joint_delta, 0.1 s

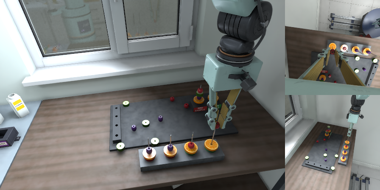R joints 31 45 99 0 36 -64, 721 -417 180, 0 0 -100, -53 85 0, 21. Torso joints 234. Base. Camera 218 -412 659, 69 38 -61, 43 -90 -7

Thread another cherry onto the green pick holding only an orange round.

R499506503498490503498 B500500500
